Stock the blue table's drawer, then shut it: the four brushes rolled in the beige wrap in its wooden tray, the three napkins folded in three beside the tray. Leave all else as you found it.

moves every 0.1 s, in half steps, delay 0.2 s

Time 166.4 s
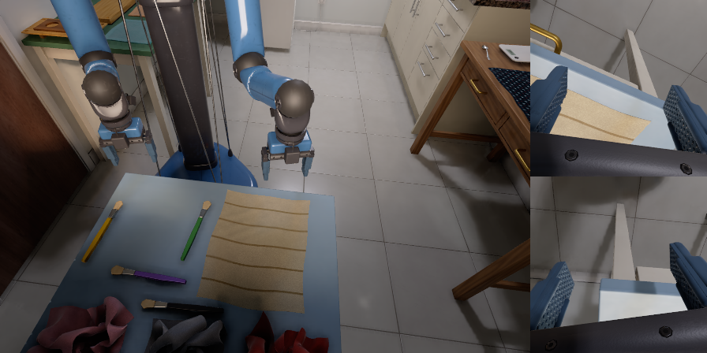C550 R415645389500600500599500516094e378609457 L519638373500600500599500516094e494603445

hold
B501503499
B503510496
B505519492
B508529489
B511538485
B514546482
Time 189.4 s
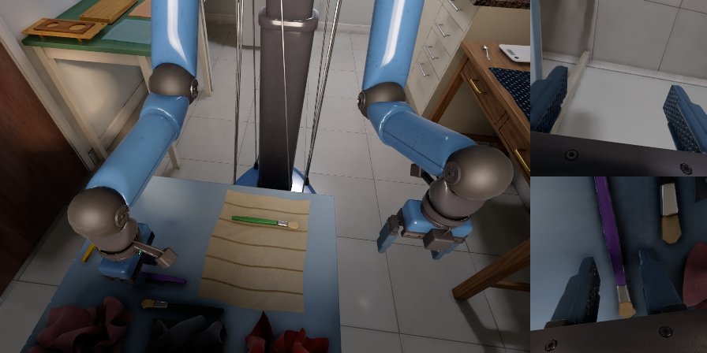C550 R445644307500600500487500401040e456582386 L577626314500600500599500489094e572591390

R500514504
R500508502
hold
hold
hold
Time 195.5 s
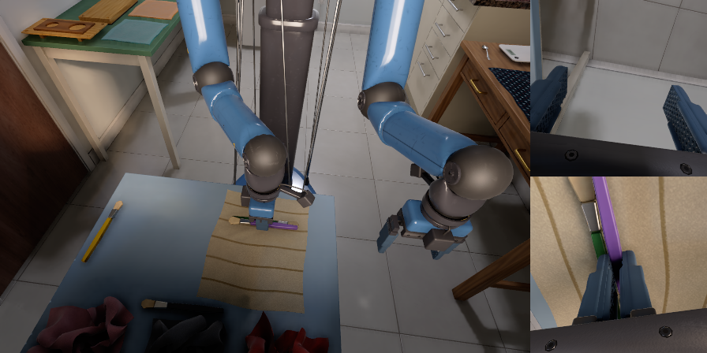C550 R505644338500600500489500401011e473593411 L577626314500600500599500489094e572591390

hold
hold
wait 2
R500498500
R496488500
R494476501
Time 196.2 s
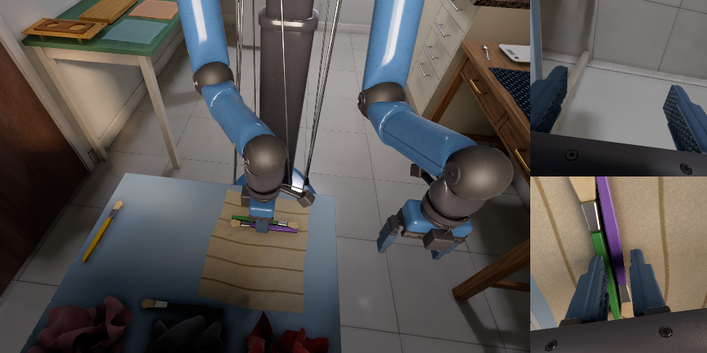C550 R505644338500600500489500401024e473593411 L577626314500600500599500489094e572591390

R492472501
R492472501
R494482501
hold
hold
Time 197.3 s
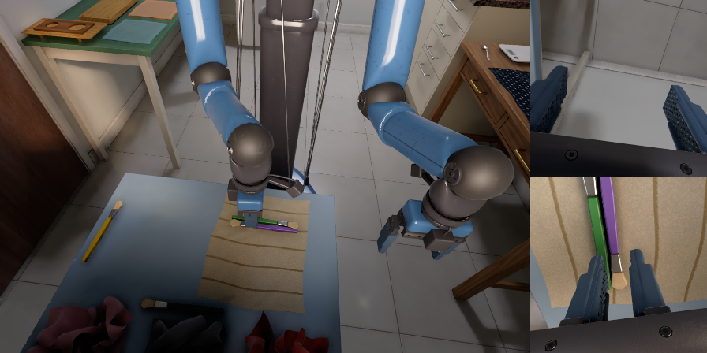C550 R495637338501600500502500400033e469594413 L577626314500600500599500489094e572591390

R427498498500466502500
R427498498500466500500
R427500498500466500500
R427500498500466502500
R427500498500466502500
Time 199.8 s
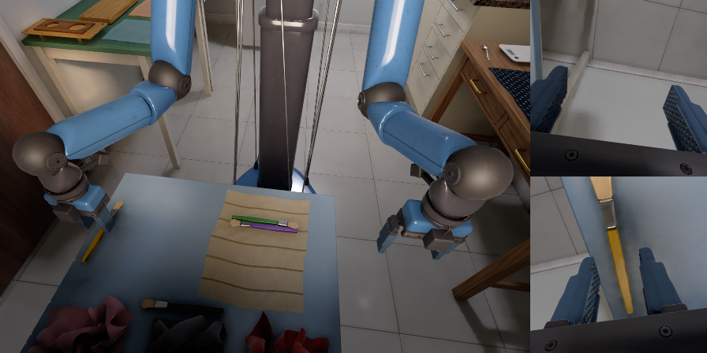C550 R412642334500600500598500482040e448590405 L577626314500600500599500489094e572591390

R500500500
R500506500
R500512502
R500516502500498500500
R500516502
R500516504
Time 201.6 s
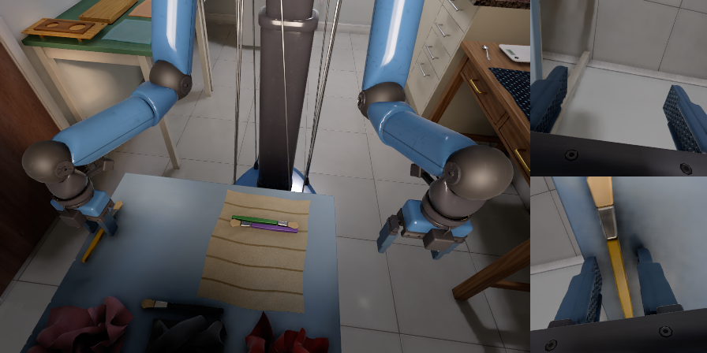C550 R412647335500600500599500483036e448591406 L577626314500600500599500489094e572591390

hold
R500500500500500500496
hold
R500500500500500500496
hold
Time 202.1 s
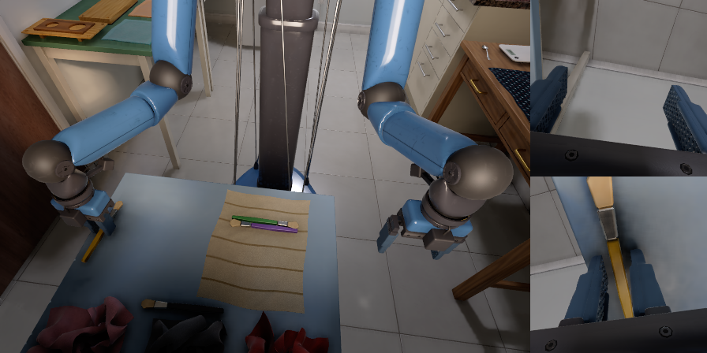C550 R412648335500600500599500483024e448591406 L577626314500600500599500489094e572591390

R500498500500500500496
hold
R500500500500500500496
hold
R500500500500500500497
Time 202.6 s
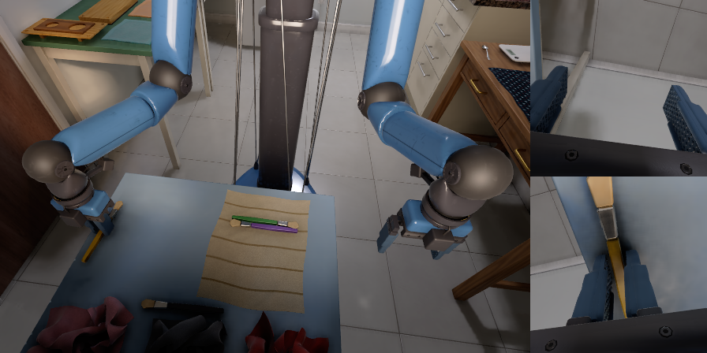C550 R412647335500600500599500483013e448591406 L577626314500600500599500489094e572591390

R500498500
R500498500498500500497
hold
hold
hold
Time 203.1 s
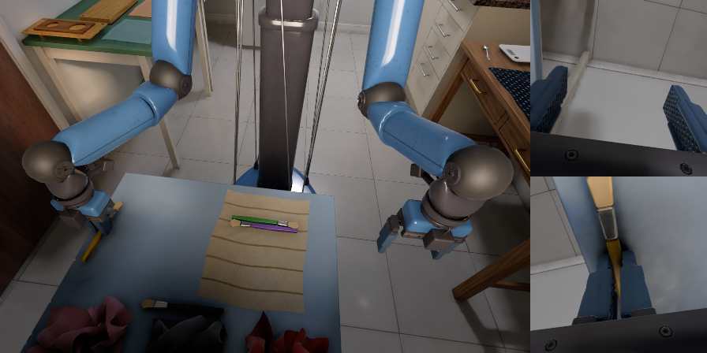C550 R412647335500600499599500483010e448591406 L577626314500600500599500489094e572591390

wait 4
R508480501502506500500
R516460500502514500500
R522456499500516500500
R528462501500516498500
R544472501500524498500
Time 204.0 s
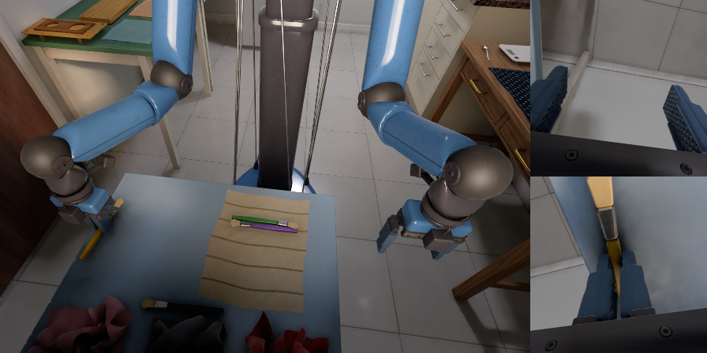C550 R414642335500600500597500477010e449591407 L576626314500600500599500489094e572591390

R561484501500532500500
R571494502502536500500
R577498501500536500500
R579498501500536500500
R579498503500536498500
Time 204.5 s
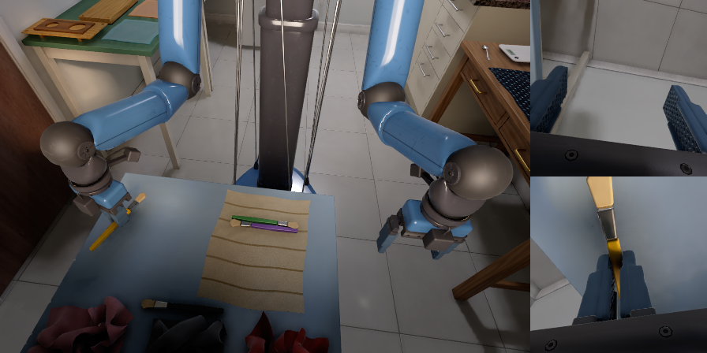C550 R431637335500600500586500448010e455593410 L577626314500600500599500489094e572591390

R579498503500536498500
R577498503500536498500
R577498503500538500500
R579498503500538500500
R579498503500536498500
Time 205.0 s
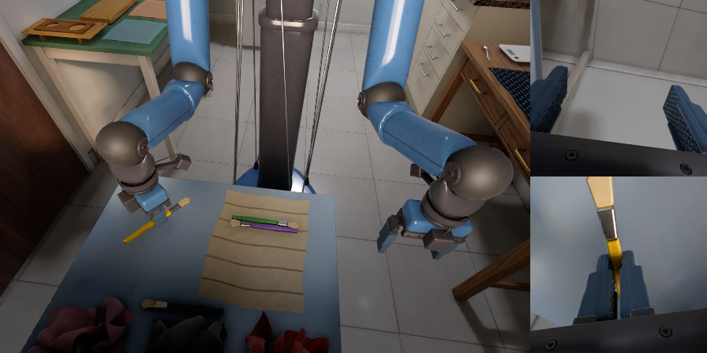C550 R451636336500600500566500424010e460594414 L577626314500600500599500489094e572591390

R579498501500536498500
R579498501500536498500
R579498503500536500500
R579498503500536500500
R577498503500536498500
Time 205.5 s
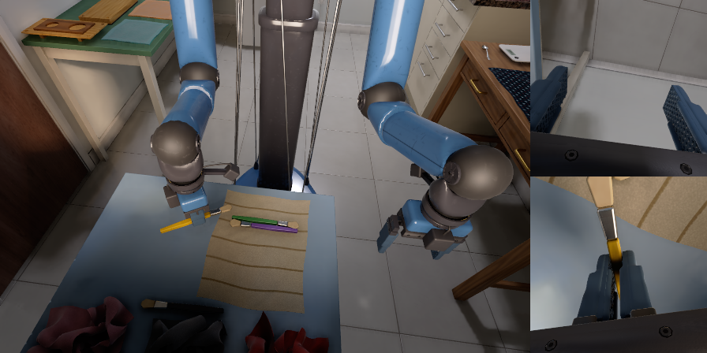C550 R473636336500600500536500407010e465594414 L577626314500600500599500489094e572591390

R577498503500536498500
R577498501500538498500
R573500502500538498500
R565504503500534500500
R551508502500520500500
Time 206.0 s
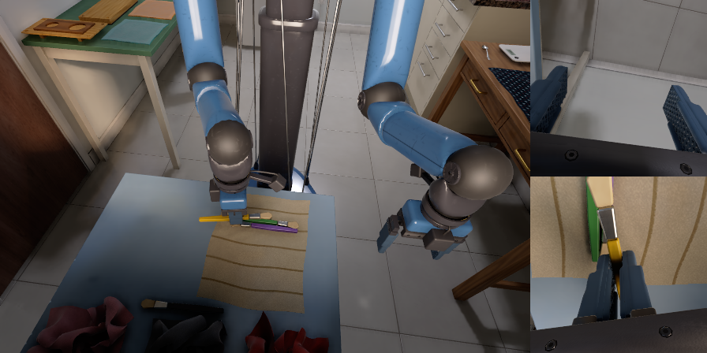C550 R494636337500600500501500400010e470593411 L577626314500600500599500489094e572591390

R534512502
R521516504
R512518503
R506518503
R504516502
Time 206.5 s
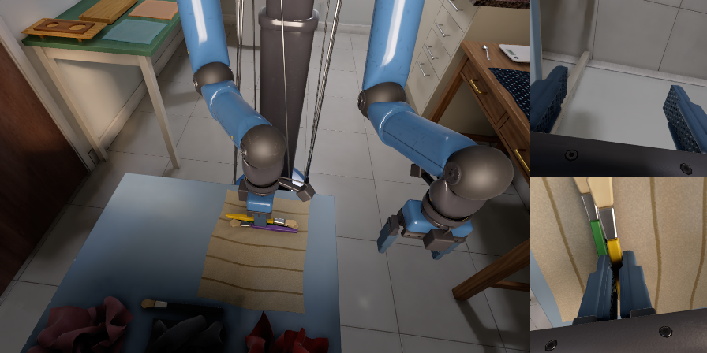C550 R505640338500600500489500401010e473593410 L577626314500600500599500489094e572591390

R502514502
R500514502
R500508500
hold
hold
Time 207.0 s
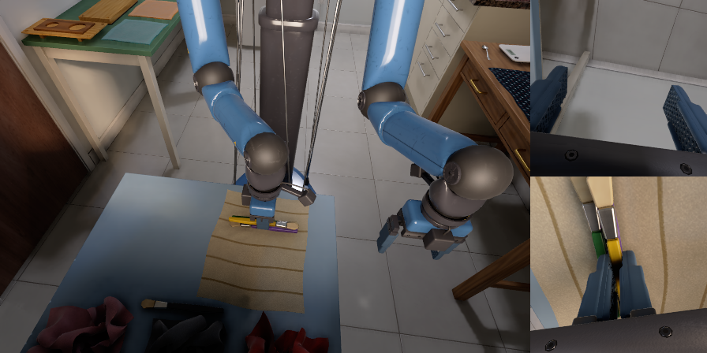C550 R506644338500600500489500401010e473593411 L577626314500600500599500489094e572591390

hold
R500500500500500500514
hold
hold
hold
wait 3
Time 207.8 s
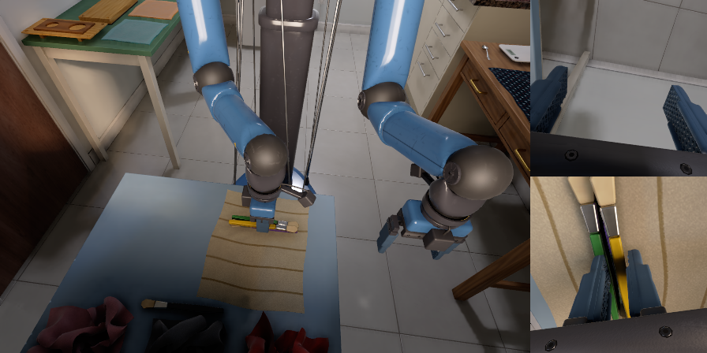C550 R506644338500600500489500401024e473593411 L577626314500600500599500489094e572591390

hold
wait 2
R498490502
R498474502
R496464500
R496462500
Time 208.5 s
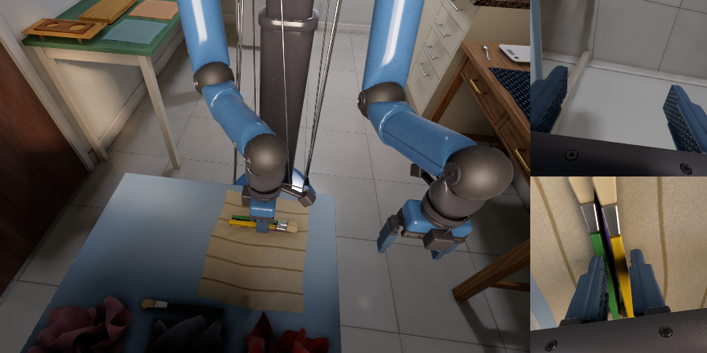C550 R505642338500600500489500401024e473593411 L577626314500600500599500489094e572591390

R498470500
hold
hold
hold
R484498486500470500504
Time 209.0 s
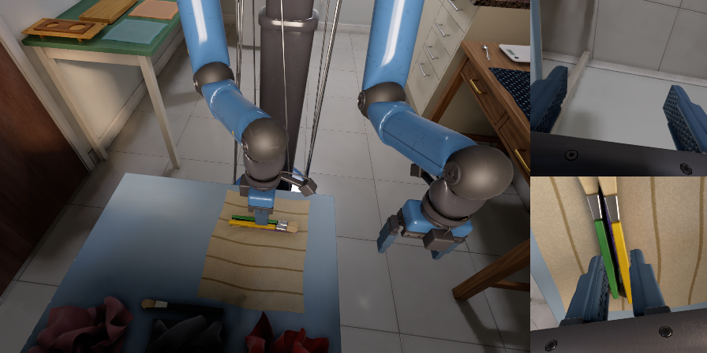C550 R505635338500600500489500401024e473592410 L577626314500600500599500489094e572591390

R471498471500438500500
R466498464500428500500
R466498464500428500500
R464498466500428500500
R464498466500426500500
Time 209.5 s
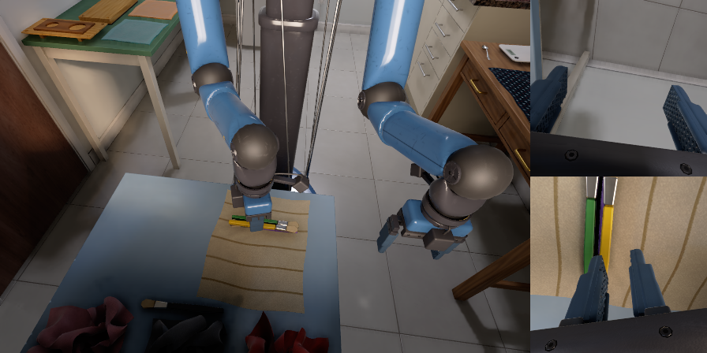C550 R499635332500600500532500405027e472591405 L577626314500600500599500489094e572591390

R466500468500426500500
R466498466498428500500
R466498466498428502500
R466498466498426502500
R466498466500426500500
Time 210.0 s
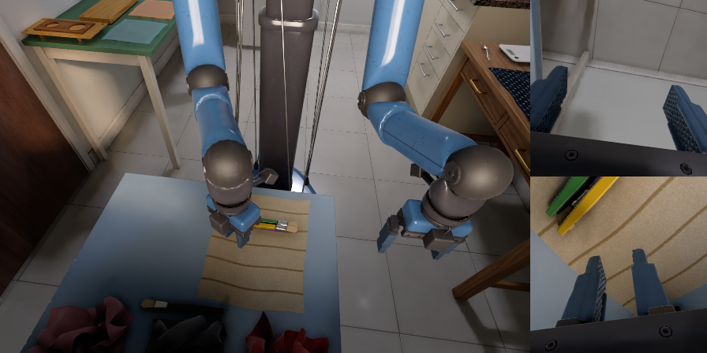C550 R489635322501600500585499448028e471589398 L577626314500600500599500489094e572591390

R466498466500426500500
R466498466500428500500
R466498466500428500500
R466498468500426500500
R466498468498426502500
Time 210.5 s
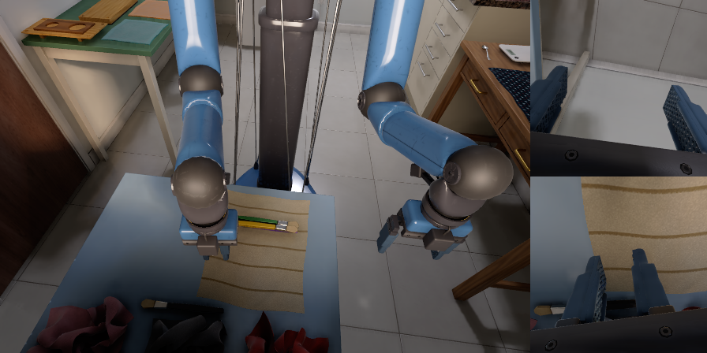C550 R480634313501600501599499515028e468585390 L577626314500600500599500489094e572591390

R466498466498428502500
R466498466500428500500
R468498465500426500500
R474502469498430500500
R481508474498446500500
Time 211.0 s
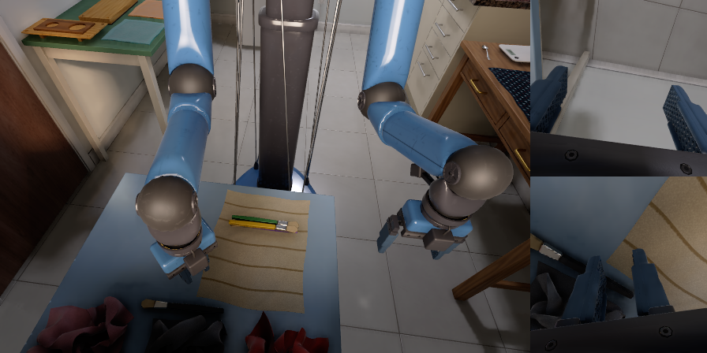C550 R469634302500600500561500579028e465580382 L577626314500600500599500489094e572591390

R487514475500464500500
R493518477500472500500
R497520478500474500500
R497520478498474500500
R498518480498474500500
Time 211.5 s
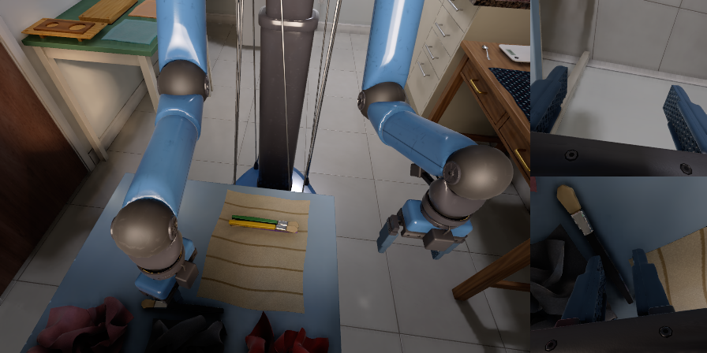C550 R466638296500600500529500596028e464574375 L577626314500600500599500489094e572591390

R499510488500484500500
hold
R500500502
hold
hold
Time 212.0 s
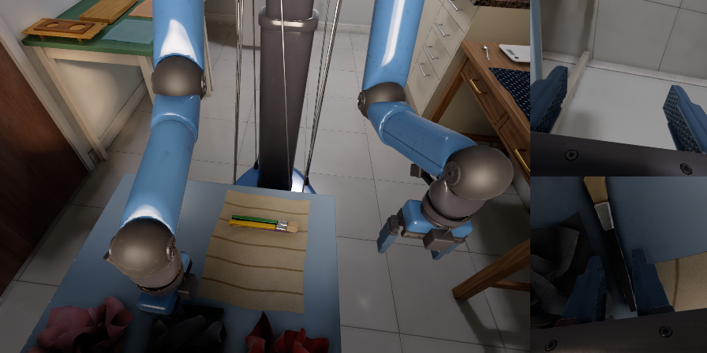C550 R466641293500600500515500599028e464571372 L577626314500600500599500489094e572591390

hold
R500504498500496500497
R500510496500492500500
R500512496498490502500
R500512498498490502500
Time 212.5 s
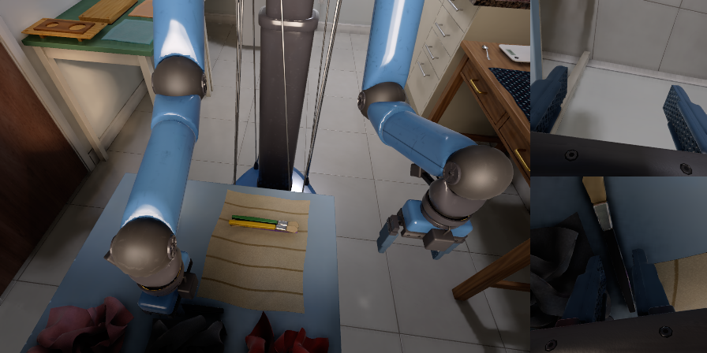C550 R466642292500600500513500599028e464571371 L577626314500600500599500489094e572591390

R500514500500494500500
R500514500
R500514500
R500514498
hold
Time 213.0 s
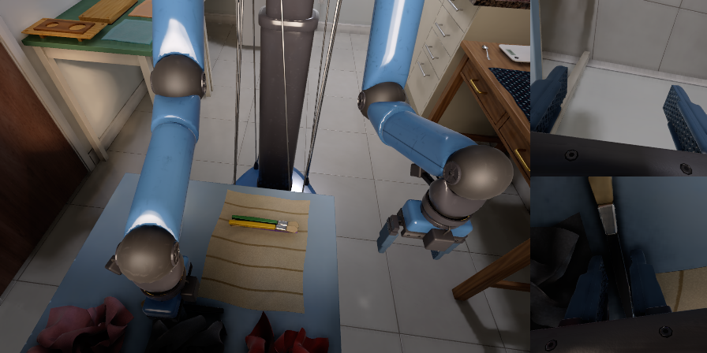C550 R466646292500600500508500600025e464570370 L577626314500600500599500489094e572591390

R500502500
hold
hold
R500500502500500500496
hold
R500500500500500500496
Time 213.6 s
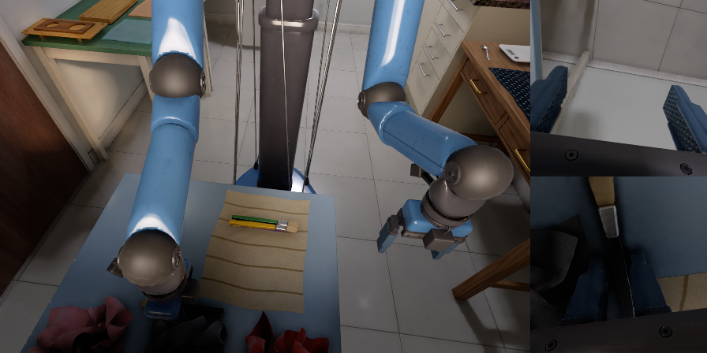C550 R466647292500600500508500600025e464569370 L577626314500600500599500489094e572591390

hold
R500500500500500500496
hold
R500500502500500500496
hold
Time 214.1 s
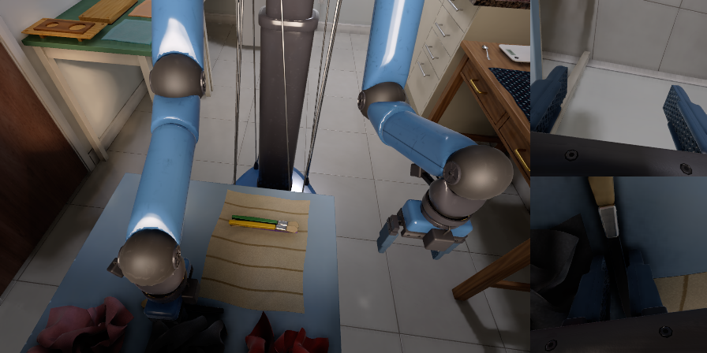C550 R466647292500600500508500600020e464569370 L577626314500600500599500489094e572591390

R500500500500500500496
hold
R500500500500500500496
hold
R498500500500500500497
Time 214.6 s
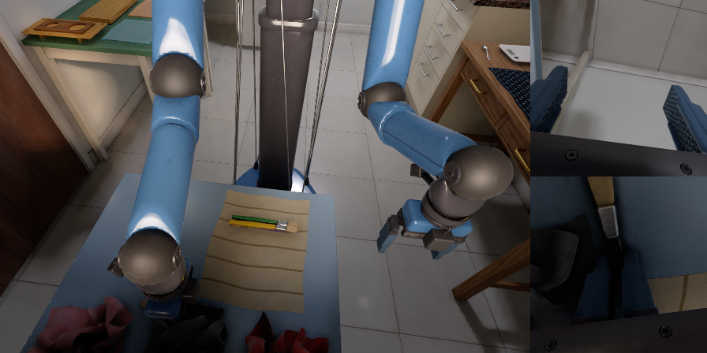C550 R466647292500600500508501600011e464570370 L577626314500600500599500489094e572591390

hold
R500500502
hold
hold
hold
hold
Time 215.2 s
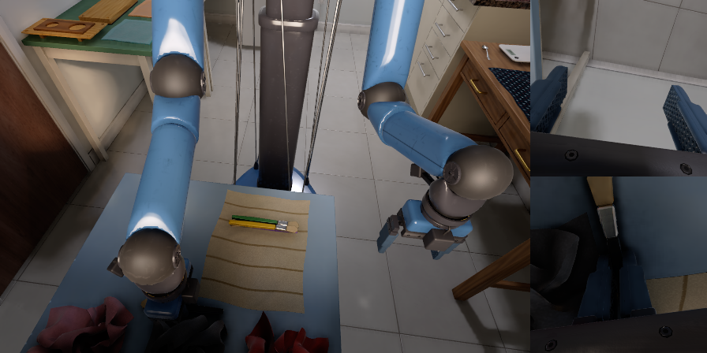C550 R466647292500600499508501600010e464570370 L577626314500600500599500489094e572591390

hold
R508472513
R517446528502500500500
R531450545
R545468555500502498500
R552484565
R554492568502502500500
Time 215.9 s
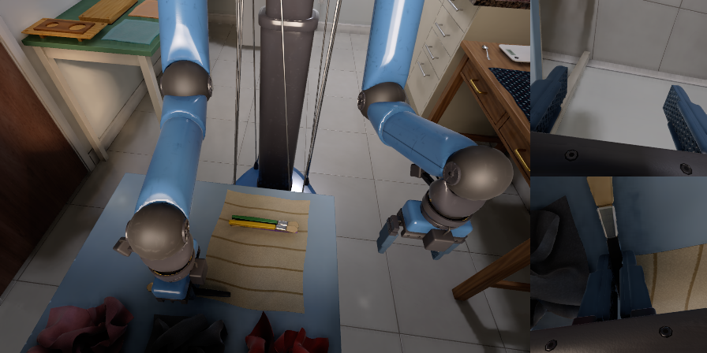C550 R472638301500600500508500600010e466579381 L577626314500600500599500489094e572591390

R556496568
R556494568
R556494570500502500500
R556494570
R554496568
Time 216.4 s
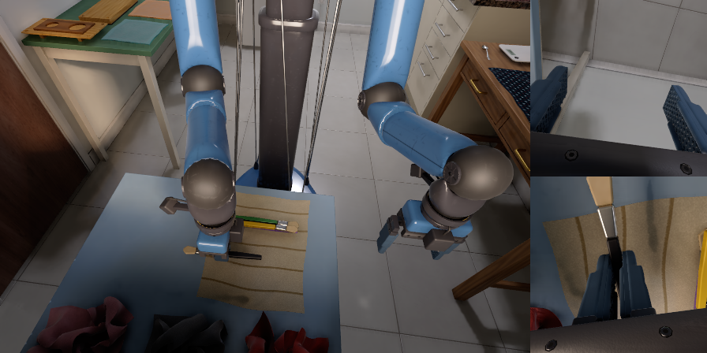C550 R487636319500600500510500600010e471588397 L577626314500600500599500489094e572591390

R554496566502502500500
R551496563
R545500557
R533506543
R523508528
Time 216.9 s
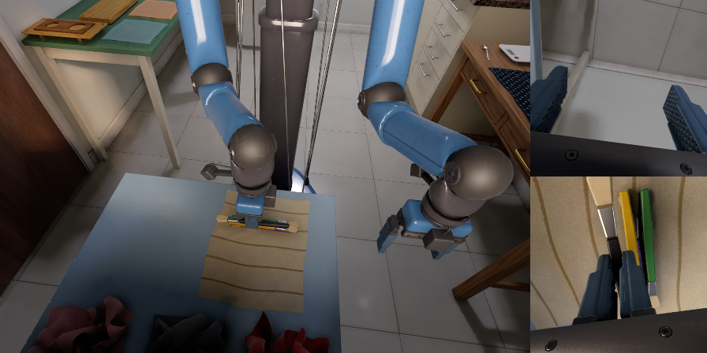C550 R502635337499600500511500599010e472592410 L577626314500600500599500489094e572591390

R516512516
R511514511
R505514506
R502512504
R500512502
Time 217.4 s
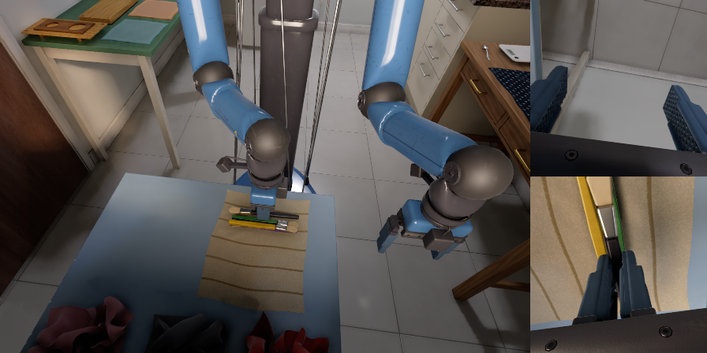C550 R506639342500600500511500599010e472593413 L577626314500600500599500489094e572591390

R500510500
R500506500
hold
hold
R500500500500502500514
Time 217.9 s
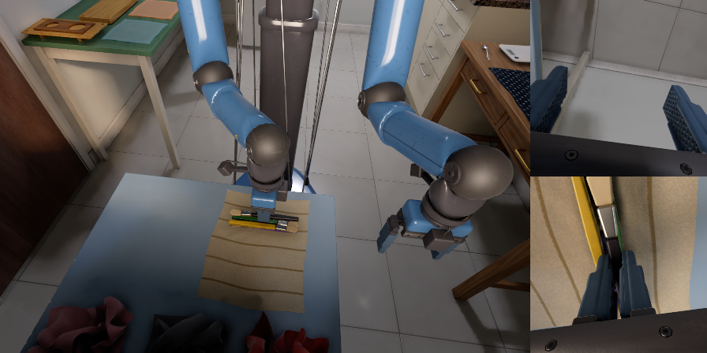C550 R506641342500600501511499599010e472593413 L577626314500600500599500489094e572591390

hold
hold
hold
hold
hold
hold
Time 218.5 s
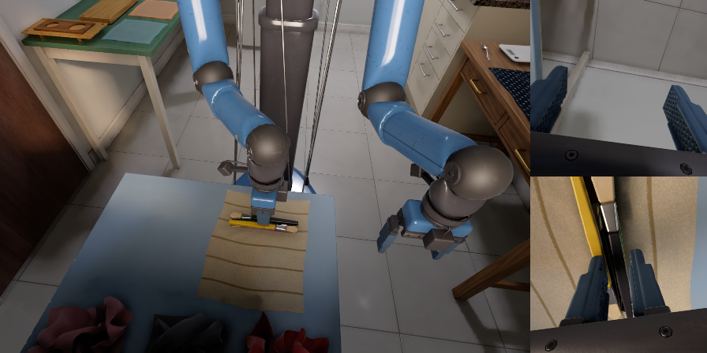C550 R506641342500600501512499599024e472593413 L577626314500600500599500489094e572591390

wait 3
R500496502
R498486502
R498476502
R493472505
R485474512500500500526
R470482524
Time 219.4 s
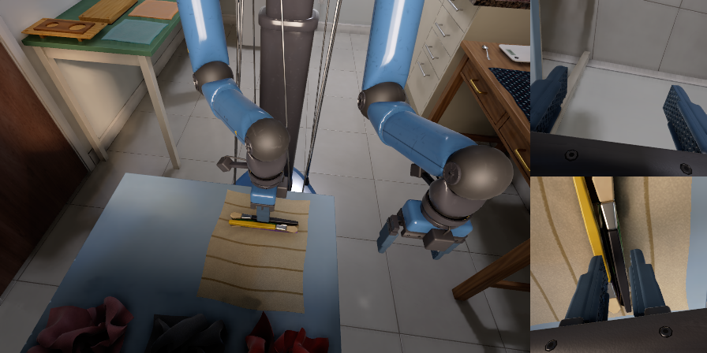C550 R505636342500600500512500599024e472593413 L577626314500600500599500489094e572591390

R456490535
R443496543
R437500547
R437500547
R441500545
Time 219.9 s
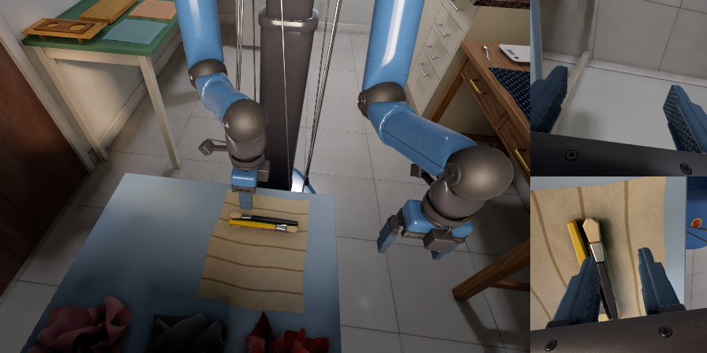C550 R491634354500600500512500599050e466596425 L576626314500600500599500489094e572591390

R465500528
R489500509
hold
R500500498500500500500
R500500498500500500496 L496500502500502500460
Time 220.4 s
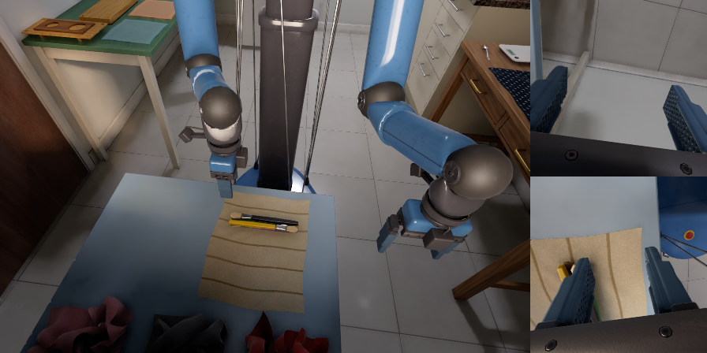C550 R484634358500600500512500599050e463596432 L577626314500600500599500489094e572591390

R502502500 L482504516500516500460
R502504502500500500496 L467506530500530500460
R502504504500500500496 L460508535500536500500
R504504504500500500496 L460510535500536500460
R504506502500500500496 L460510535500536500460
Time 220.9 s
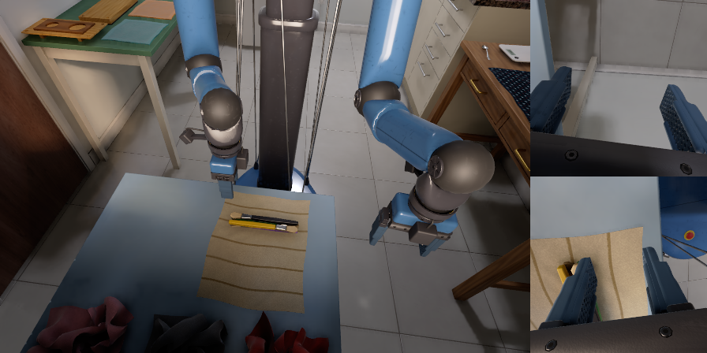C550 R485635359500600501512500599042e463596432 L569627320500600500594500467065e570592395

R504506502500500500496 L460510535500536500470
R504506502500498500496 L460510535500536500500
R502504504500498500496 L460508535500536502500
R502504504500500500496 L460508535500536502500
R502504502498500500496 L460510535500536500500
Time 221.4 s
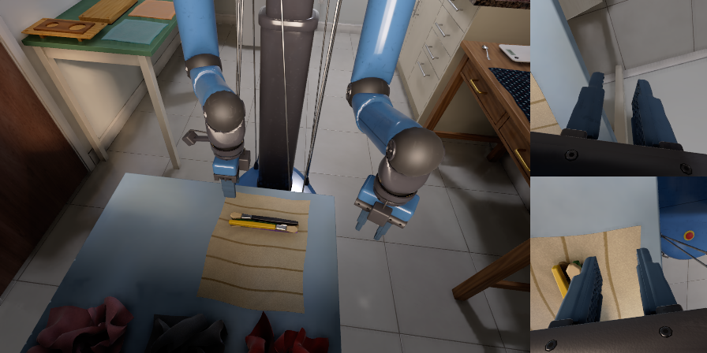C550 R486636359500600501511499599034e463596433 L559630329500600500579500439028e568595405

R502506502500500500496 L460510535500536500500
R504506502 L460510535500536500500
R504506502 L460510535500536500500
R504504504 L459508533500536500500
R502504504 L460510535502536500500
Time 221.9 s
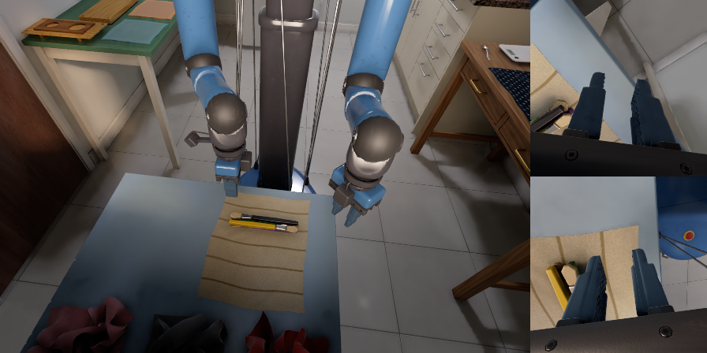C550 R487638360500600500511500599028e463596433 L547633340500600499551499414028e567596413

R502506502 L460510535502536502500
R504506502 L460508535500534502500
R504506504 L460508535500534500500
R504506504 L461512533500536500500
R502506502 L463516530500536502500
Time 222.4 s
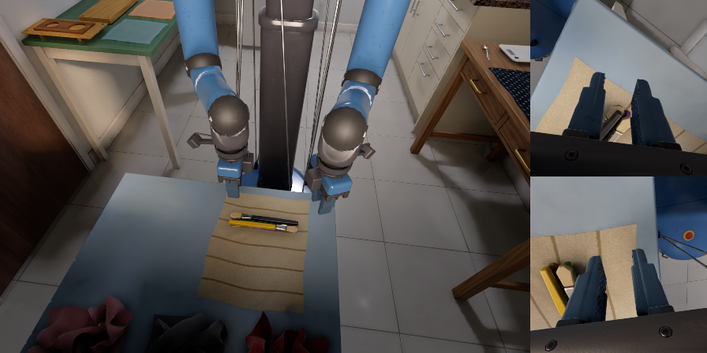C550 R488640360500600501511499599028e463596434 L536635349501600500519500402028e568596419

R504510504 L467520528500530502500
R504514504 L472526523500524500500
R507514505 L476530521500522500500
R507514505 L478530517500520500500
L487518512500514500500
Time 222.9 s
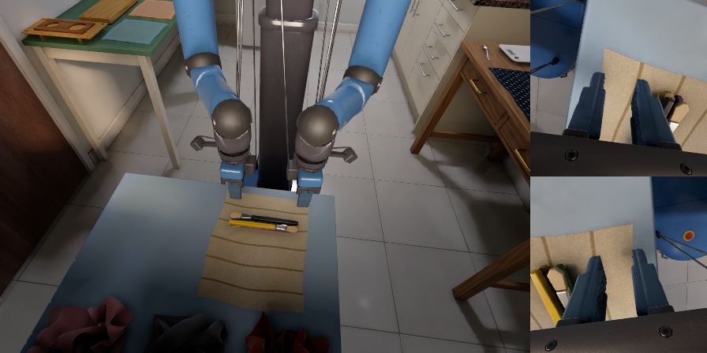C550 R489643361500600501511499599028e462596435 L528641355500600500494500400028e570596422

R500502500
L500500500
hold
R500500500
R500506502 L500504500
R500512502 L500510500
